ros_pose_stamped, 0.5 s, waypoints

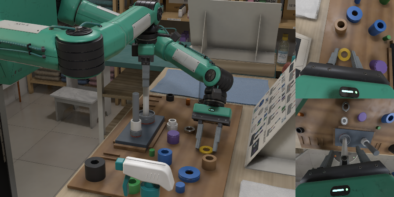R 511 47 182, 0 0 -100, 26 -96 0, 70. L 729 -53 28, -3 -58 -82, -100 5 0, 40. Base. Camera 860 -1105 619, -26 88 -39, 96 29 1
right_pose: {position: {x: 0.5110, y: 0.0473, z: 0.1822}, orientation: {x: -0.991, y: -0.132, z: 0.002, w: 0.000}}
right_gripper: {position: 0.0703}
left_pose: {position: {x: 0.7290, y: -0.0526, z: 0.0280}, orientation: {x: 0.657, y: -0.690, z: 0.208, w: 0.220}}
left_gripper: {position: 0.0400}
base: {forward: 0.0000, left: 0.0000, turn_left: 0.000}

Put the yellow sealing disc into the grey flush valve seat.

right_pose: {position: {x: 0.5063, y: 0.0157, z: 0.2363}, orientation: {x: -0.991, y: -0.132, z: 0.001, w: 0.001}}
left_pose: {position: {x: 0.7049, y: -0.0412, z: 0.0953}, orientation: {x: 0.652, y: -0.696, z: 0.206, w: 0.221}}
left_gripper: {position: 0.0302}
base: {forward: 0.0001, left: 0.0000, turn_left: 0.000}
